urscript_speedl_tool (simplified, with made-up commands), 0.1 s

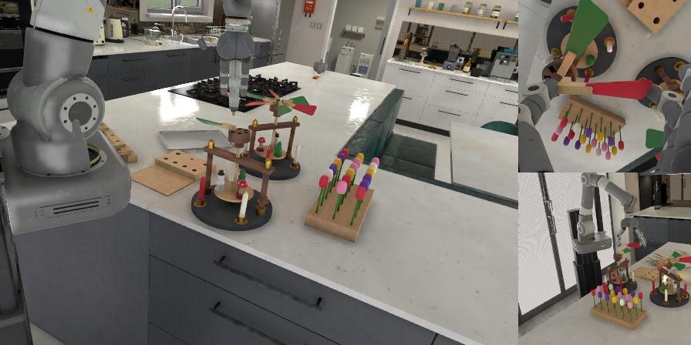R -36 259 1020, 7 100 -3, -6 3 100, 113, tips 0 -71 176, 30 99 175, 0 65 178, -30 99 175. Base. Camera 569, 6 43 90, 99 -14 0

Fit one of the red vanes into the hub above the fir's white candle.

speedl(in_tool([-0.035, -0.024, 0.072, -0.09, -0.01, 0.08]), a=5)
rq_move(92)
set_thumb([0.000, 0.000, 0.000])
set_index([0.000, 0.000, 0.000])
set_middle([0.000, 0.000, 0.000])
set_ring([0.000, 0.000, 0.000])
set_base([0.000, 0.000, 0.00])
